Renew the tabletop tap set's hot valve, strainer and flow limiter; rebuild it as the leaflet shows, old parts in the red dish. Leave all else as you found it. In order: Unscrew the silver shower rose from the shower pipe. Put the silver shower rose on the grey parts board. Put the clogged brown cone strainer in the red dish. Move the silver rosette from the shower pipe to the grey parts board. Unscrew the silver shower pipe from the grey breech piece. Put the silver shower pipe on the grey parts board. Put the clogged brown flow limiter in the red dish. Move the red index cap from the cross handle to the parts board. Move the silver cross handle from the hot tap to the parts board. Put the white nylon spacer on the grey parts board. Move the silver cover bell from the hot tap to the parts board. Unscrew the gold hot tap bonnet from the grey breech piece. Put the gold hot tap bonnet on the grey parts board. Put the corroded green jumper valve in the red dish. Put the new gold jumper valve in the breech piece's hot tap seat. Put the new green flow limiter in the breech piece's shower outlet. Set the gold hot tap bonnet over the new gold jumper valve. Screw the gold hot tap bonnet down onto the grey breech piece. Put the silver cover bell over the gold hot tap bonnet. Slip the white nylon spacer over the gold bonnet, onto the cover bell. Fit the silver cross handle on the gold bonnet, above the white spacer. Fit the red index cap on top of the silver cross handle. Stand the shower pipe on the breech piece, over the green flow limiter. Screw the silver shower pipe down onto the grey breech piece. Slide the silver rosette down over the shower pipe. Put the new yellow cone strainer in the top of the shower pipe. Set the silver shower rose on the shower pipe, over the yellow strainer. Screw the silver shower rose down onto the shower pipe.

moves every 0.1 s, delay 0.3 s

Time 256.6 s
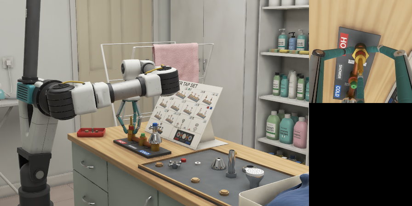C510 R474622740500600500597500525031t500478699i519511699m481511699e510553659

R499499501500565500500m526483489
R499499501500574500500
R499499500500578499500e499492499
R499499500500580499500
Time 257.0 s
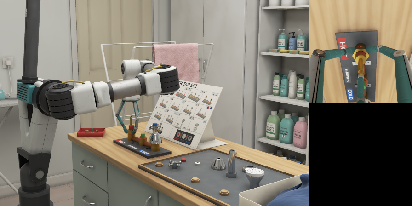C510 R474622740500600500600500491029t500480699i519510699m482511699e510551659

R499499500500580500500
R499499500500580500500e499490497
R499499500500580500500
R499499500500580500500
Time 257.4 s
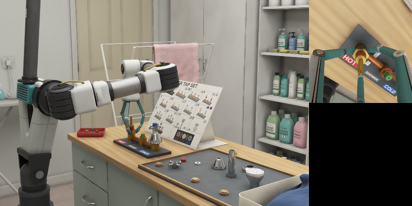C510 R474622740500600500561500421029t500480699i518511699m482511699e509549659

R499499500499580500500
R499499500500580500500
R499499500500580500500e497488500
R498499499500580500500
